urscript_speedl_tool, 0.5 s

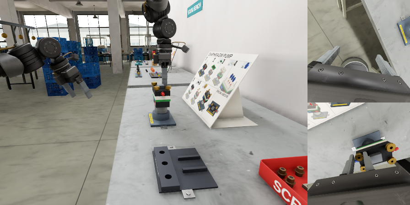R 43 144 761, 0 100 0, -1 0 -100, 27. L -310 187 734, 32 91 27, 81 -11 -58, 110. Base. Camera 298, -1 29 96, 100 2 0

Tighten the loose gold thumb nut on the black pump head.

speedl(in_tool([0.000, 0.001, 0.000, 0.00, 0.00, -0.28]), a=5) # right
rq_move(255) # right
speedl(in_tool([0.000, 0.000, 0.000, 0.00, 0.00, 0.00]), a=5) # left
rq_move(0) # left
set_base([0.000, 0.000, 0.000])
